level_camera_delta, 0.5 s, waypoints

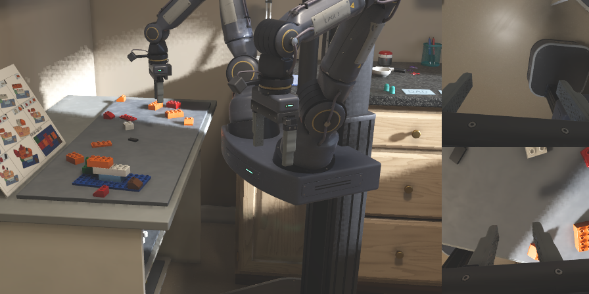R -209 502 1865, 0 100 -1, -27 1 96, 43. L 108 390 1055, 0 100 0, -41 0 91, 110. Base. Camera 632, 0 34 94, 100 -1 0

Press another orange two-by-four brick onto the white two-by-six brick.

R536541642500483500500 L500500500 B500500500
